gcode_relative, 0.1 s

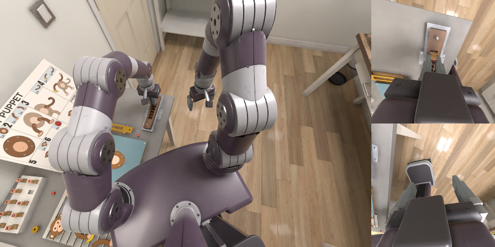R 332 -248 124, 0 0 -100, 0 -100 0, 94. L 472 -48 70, 0 0 -100, -58 -81 0, 13. Base. Camera -2 -26 760, 38 -17 -91, -40 -92 0

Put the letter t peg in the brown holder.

T2 G91 G1 X0.0 Y0.0 Z-1.0 A-0.1 B-0.4 C-0.5 S0.1
